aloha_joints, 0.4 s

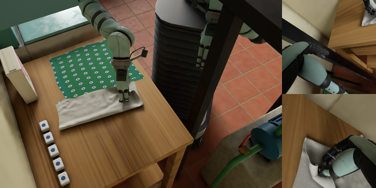R joints 19 44 -42 114 33 -70 70, 427 -173 15, 3 8 -100, 98 17 5, 13, tips 13 26 105, 18 51 106, 3 52 105. L joints 8 5 -53 143 88 153 154, 276 51 144, 0 0 -100, -100 0 0, 81, tips 13 10 103, 18 -89 104, 3 -89 105. Torso joints 258. Camera 904 21 783, -54 -16 -83, -28 96 0
[0.144, 0.088, -0.918, 2.491, 1.528, 2.664, 2.689, 1.00, 0.013, 0.010, 0.103, 0.018, -0.089, 0.104, 0.003, -0.089, 0.105, 0.333, 0.774, -0.736, 1.998, 0.579, -1.223, 1.228, 0.16, 0.013, 0.026, 0.105, 0.018, 0.051, 0.106, 0.003, 0.052, 0.105, 0.258]

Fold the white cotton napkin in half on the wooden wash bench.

[0.144, 0.088, -0.918, 2.491, 1.528, 2.664, 2.689, 1.00, 0.013, 0.010, 0.103, 0.018, -0.089, 0.104, 0.003, -0.089, 0.105, 0.320, 0.779, -0.734, 2.011, 0.572, -1.224, 1.232, 0.00, 0.013, 0.033, 0.105, 0.018, 0.041, 0.105, 0.003, 0.043, 0.105, 0.258]
